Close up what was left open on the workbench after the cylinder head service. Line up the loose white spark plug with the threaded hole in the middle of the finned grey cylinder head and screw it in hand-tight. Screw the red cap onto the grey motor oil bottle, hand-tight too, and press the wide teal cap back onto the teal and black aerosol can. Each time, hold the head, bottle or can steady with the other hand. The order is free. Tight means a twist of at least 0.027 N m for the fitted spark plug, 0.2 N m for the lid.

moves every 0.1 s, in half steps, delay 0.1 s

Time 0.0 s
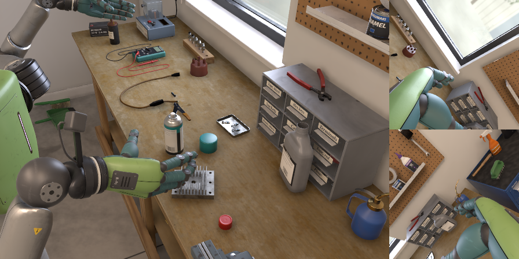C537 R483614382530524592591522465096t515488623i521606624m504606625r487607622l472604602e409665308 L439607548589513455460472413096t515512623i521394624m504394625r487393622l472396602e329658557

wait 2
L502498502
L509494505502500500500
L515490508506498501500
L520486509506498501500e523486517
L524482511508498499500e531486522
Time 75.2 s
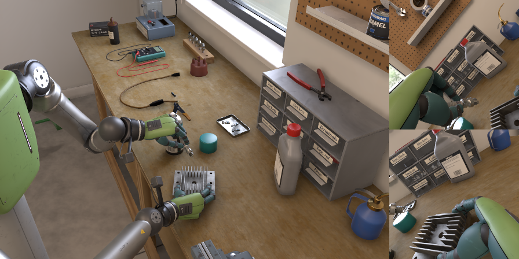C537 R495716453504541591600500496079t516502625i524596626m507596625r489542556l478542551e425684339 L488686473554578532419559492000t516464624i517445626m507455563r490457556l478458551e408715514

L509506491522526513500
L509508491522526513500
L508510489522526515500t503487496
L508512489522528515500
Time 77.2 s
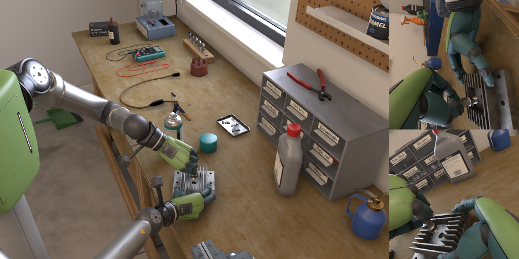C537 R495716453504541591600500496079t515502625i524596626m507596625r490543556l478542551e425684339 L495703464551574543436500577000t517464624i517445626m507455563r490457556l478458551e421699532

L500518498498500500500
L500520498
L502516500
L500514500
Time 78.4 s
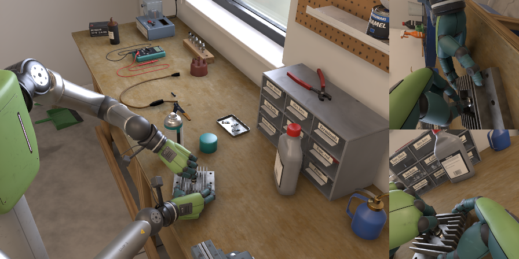C537 R495716453504541591600500496079t515502625i524596626m507596625r490543556l478542551e425684339 L495708464558575533449501586000t516463624i517444626m507455563r490457556l478458551e417697537

L497506505500538502500
L499504504500538502500
L499504504500538500500
L499504504498532500500
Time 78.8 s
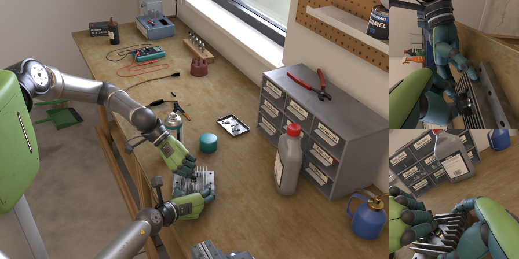C537 R495716453504541591600500496079t515502625i524595626m507596625r490543556l478542551e425684339 L495708464565574516476500597000t516464624i517444626m507455563r490457556l478458551e414688548

L498506502498524502500
L500504500500514502500
L500504500
hold
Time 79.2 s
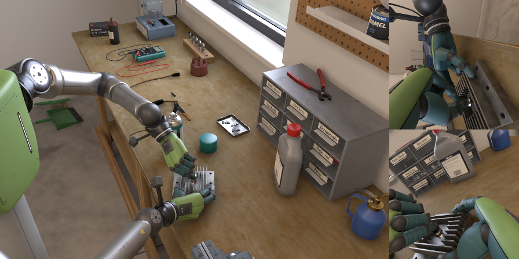C537 R495716453504541591600500496079t515502625i524595626m507596625r490543556l478542551e425684339 L495708464567574506490500600000t517464624i517444626m507455563r490457556l478458551e414681553

hold
Lt503490497i501510496
Lt502502501i500495501m500505508
Rt500511500i500494501 Lt501518503i501474503m498495537r500501502l500500501
Lt499533502i504459501m498462558r500502506l501501503
Lt498542498i505464499m497438550r500502508l501502506
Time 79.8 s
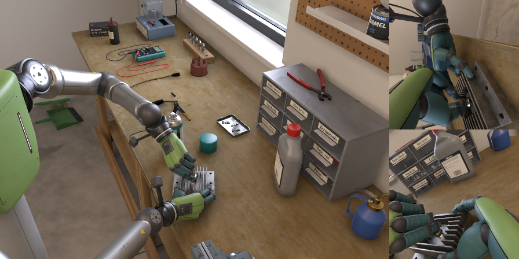C537 R495716453504541591600500496079t515502624i524595626m507596625r490543556l478542551e425684339 L495709464566575506490500600005t518468626i516437627m507460576r490457556l478458551e414681553

Lt498533495i506479497m500443526l501502506
Lt499519496i504487497m503469505r500501505
Lm502489499r500500502l500501502
Lr500500501l500500502
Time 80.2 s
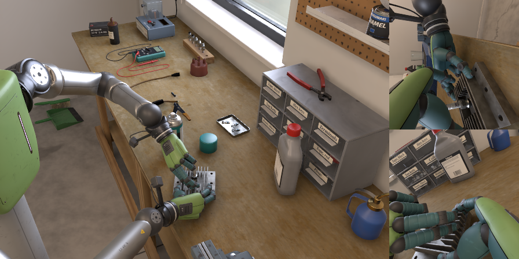C537 R495716453504541591600500496079t515503624i524596626m507596625r490543556l478542551e425685339 L495709464566575506490500600096t515512623i523397625m505397626r490460565l479461558e414681553

hold
hold
L500498500497496507500t500496501i500507501m500505500
L502498500496492513500t500490501i500513501m500511500
L504496499495488519500t500487501i500514500m500513500
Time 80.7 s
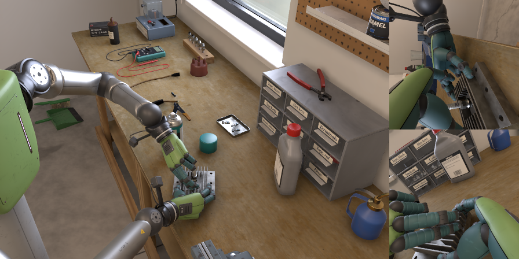C537 R495716453504541591600500496079t515502624i524596626m507596625r490543556l478542551e425685339 L495709464566575506490501599096t515513623i523395624m506394625r490459566l479461559e414681553

L504494499493486523500t500486501i500511500m500513501
L506492499492484527500t500487500i500512500m500513500
L506492501490482530500t500488500i500513500m500512500
L506492501490482530500t500488500i500512500m500512500
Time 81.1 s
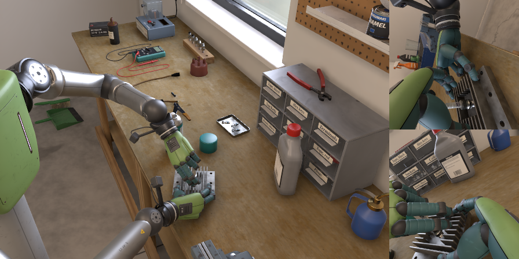C537 R495716453504541591600500496079t515502624i524596626m507596625r490543556l478542551e425684339 L495708464550586508478504598068t515495625i523413625m506412625r490459566l479461560e418682550

L506494501490482530500t500489500i500512500m500512500
L506494501490482530500t500490500i500507500m500512500
L506494501492482529500t500491500i500505500m500505500
L506494501492482529500t500497500i500503500m500504500
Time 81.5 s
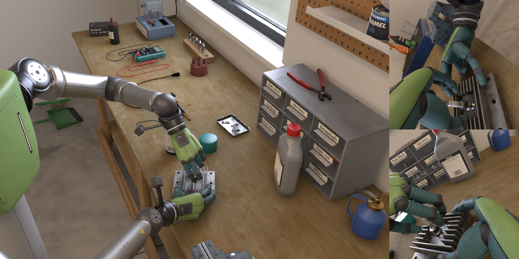C537 R495716453504541591600500496079t515502624i524596626m507596625r490543556l478542551e425684339 L496707464528596506464505593039t515482625i523429625m506427625r490459566l479461560e423682546

L504494501490482528500t500497500
Rt501511501 L505494503492484525500
L505496503493482523500t500493499i500503499m500504499r500500499l500500499
L504498499494464513500t500499500i500501500m500501500r500501500l501500500
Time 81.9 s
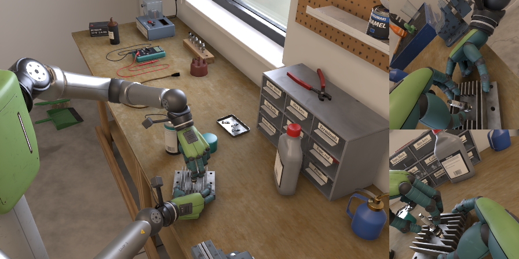C537 R495716453504541591600500496079t515502624i524596626m507596625r490543556l478542551e425684339 L496706464506600502452502587031t515477625i523431625m506431625r490459566l479461560e427682543

L502500500497444505500t500499500l501500500
L500502500500420502500i500499500r500500501l500500501
L500500500500402500500
L500500498500396498500
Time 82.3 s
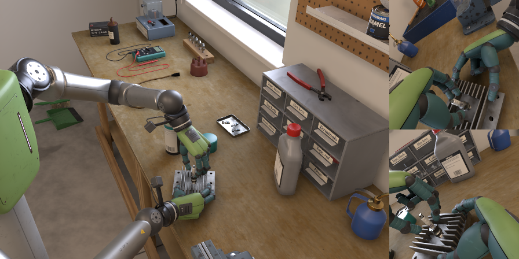C537 R495716453504541591600500496079t516502625i524596626m507596625r490543556l478542551e425684339 L496706465499600500420499560027t515474624i523432625m506432625r490460566l479461559e426684542

L500500500500392500500
L502498500500394500500
L502498500502400500500
L499500496502420500500e539508434
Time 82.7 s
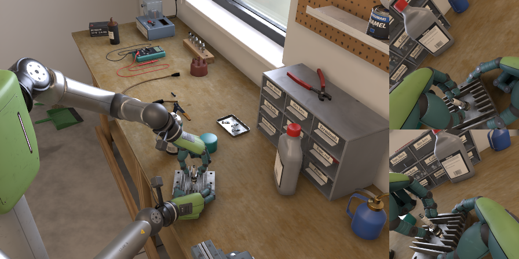C537 R495716453504541591600500496079t516502625i524596626m507596625r490543556l478542551e425684339 L496705465500600499401500485027t515474624i523432625m506432625r490460566l479461560e431692529

L499500494500446500500e553446490
L500500498500460502500e567386533
L501502504500460502500e567370531
L501502504500458502500e554384510
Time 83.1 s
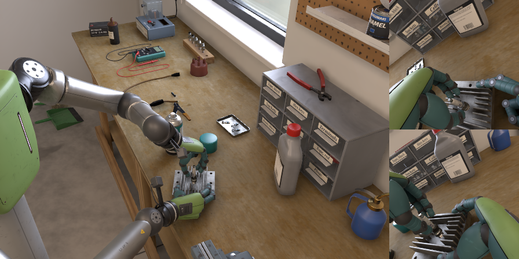C537 R495716453504541591600500496079t516502625i524596626m507596625r490543556l478542551e425684339 L496705464501600499419500442027t515474624i523432625m506432625r490460566l479461560e442682525

L498502502501448504500e553386488
L500502502498432502500e554380468
L500500502500424500500e544396455
L500498502500426502500e534422453
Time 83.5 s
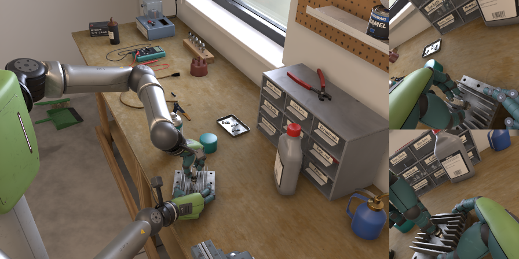C537 R495716453504541591600500496079t516502625i524596626m507596625r490543556l478542551e425684339 L496706464500600500448500414027t515474624i523432625m506432625r490460566l479461560e454656523

L500500500500438502500e521450461
L500500500500462502500e511474476
hold
L500500500
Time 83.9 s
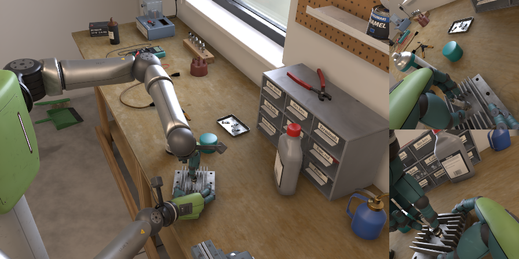C537 R495716453504541591600500496079t516502625i524596626m507596625r490543556l478542551e425684339 L496705464500600500491500400027t515474624i523432625m506432625r490460566l479461560e459644515

hold
Lt500497500i500501500m500503500
L504500499t500495500i500503500m500505500
L506500499t500495500e502488498
Lt500495500i500503500m500505500e502486498
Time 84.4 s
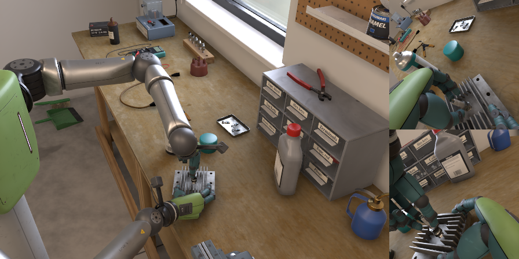C537 R495716453504541591600500496079t516502625i524596626m507596625r490543556l478542551e425684339 L496705464500600500491500400023t515472624i523433625m506435625r490460566l479461560e459644514

L502500500500504498500t500496500i500503500m500505500
L500500500500528500500t500496500i500503500m501505500e497466508
L500500500500554500500t500496500i500503500m501505500e493448521
L498500500500580500500t500496500i500504500m500505500e484458543
